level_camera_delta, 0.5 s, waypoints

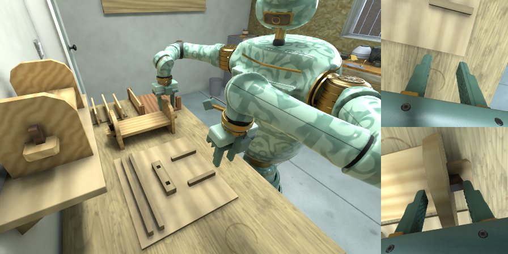R -115 436 818, 0 100 -1, 87 0 49, 50. L 90 359 377, -9 98 15, 87 1 48, 36. Base. Camera 555, 0 56 83, 100 0 0

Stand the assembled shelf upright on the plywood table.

R482427511500500500514 L500500500
